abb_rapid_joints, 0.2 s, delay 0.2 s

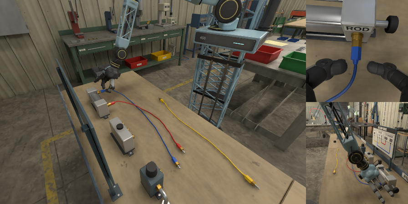R joints 61 66 19 99 -37 -10 82, 657 -498 907, 55 -11 -83, -19 -98 0, 33, tips 0 -29 158, 30 122 159, 0 28 160, -30 124 158. Torso joints 738. Base. Camera 1070 327 1439, -60 -53 -60, -66 75 -1
MoveAbsJ [61.3,65.7,19.2,99.1,-36.8,-10.4,81.8], vmax, fine, tool0;
g_MoveTo 33.3;
Set_thumb [0.0,-29.0,157.7];
Set_index [30.3,122.1,159.4];
Set_middle [0.0,27.6,159.5];
Set_ring [-30.3,123.8,157.7];
Set_torso [737.5];
Set_base [0.0,0.0,0.0];

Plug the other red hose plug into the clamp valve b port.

MoveAbsJ [61.2,65.6,18.7,99.2,-38.8,-10.7,84.0], vmax, fine, tool0;
g_MoveTo 32.1;
Set_thumb [0.0,-28.4,157.6];
Set_index [30.3,125.7,155.7];
Set_middle [0.0,26.8,160.0];
Set_ring [-30.3,124.9,157.3];
Set_base [-0.2,0.0,0.0];
